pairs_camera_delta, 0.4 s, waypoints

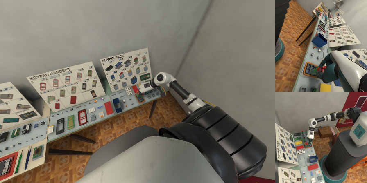R 44 22 732, -7 42 91, -99 10 -12, 6, tips 15 32 124, 15 61 126, 7 45 63, -10 43 56, -22 42 51. Base. Head -29 54. Camera 1506, 0 -58 -82

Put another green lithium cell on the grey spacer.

position x=-2 y=+0 z=+0 rotation rx=+1.0 ry=-0.5 rz=+0.3 grip=-6 thumb thumb_x=+1 thumb_y=+8 thumb_z=-2 index index_x=+1 index_y=-8 index_z=-3 middle middle_x=+0 middle_y=+0 middle_z=+0 ring ring_x=+0 ring_y=+0 ring_z=+0 little little_x=+0 little_y=+0 little_z=+0 | base forward=+0 left=+0 turn_left=+0.0 | head pan=+0.2 tilt=+0.0
